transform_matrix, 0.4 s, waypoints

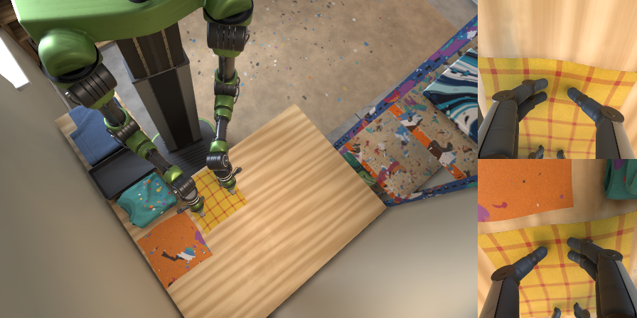R 448 -101 20, -1 2 -100, -99 -14 0, 30, tips 0 -24 146, 12 23 147, -12 23 147. L 416 65 21, 0 0 -100, 98 19 0, 30, tips 0 24 145, 12 -23 146, -12 -23 146. Base. Camera 661 -98 1399, -24 19 -95, 44 90 7
right matrix: 0.138 -0.990 -0.007 0.448 -0.990 -0.138 0.017 -0.101 -0.018 0.004 -1.000 0.020; gripper: 0.030; thumb: 0.000 -0.024 0.146; index: 0.012 0.023 0.147; middle: -0.012 0.023 0.147
left matrix: -0.192 0.981 -0.002 0.416 0.981 0.192 0.003 0.065 0.004 -0.002 -1.000 0.021; gripper: 0.030; thumb: 0.000 0.024 0.145; index: 0.012 -0.023 0.146; middle: -0.012 -0.023 0.146
base: 0.000 0.000 0.000

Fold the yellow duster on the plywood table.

right matrix: 0.138 -0.990 -0.007 0.447 -0.990 -0.138 0.017 -0.101 -0.018 0.004 -1.000 0.013
left matrix: -0.192 0.981 -0.003 0.415 0.981 0.192 0.004 0.066 0.004 -0.002 -1.000 0.013; thumb: 0.000 0.025 0.145; index: 0.012 -0.023 0.147
